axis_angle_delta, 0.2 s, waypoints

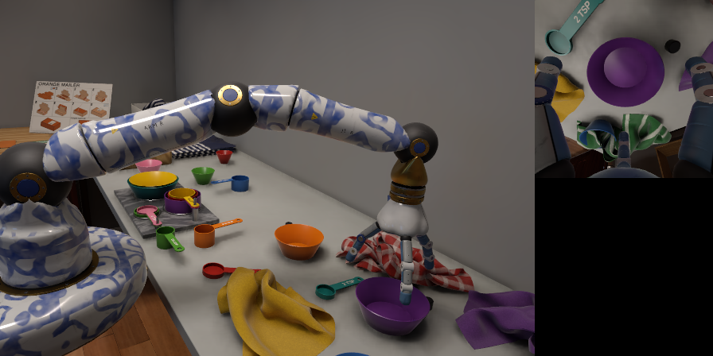R 622 -283 104, -3 -4 -100, 38 -93 2, 142, tips 0 -90 142, 77 45 142, -77 45 142. Base. Camera 69 -685 503, 51 80 -33, 85 -52 4

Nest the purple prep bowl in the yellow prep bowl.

position: 0.0 -0.4 0.0; rotation: 0.35 -0.10 -0.93 2.0; gripper: 14.2; thumb: 0.0 -0.5 -0.3; index: 0.4 0.2 -0.3; middle: -0.4 0.2 -0.3
base: 0.0 0.0 0.0
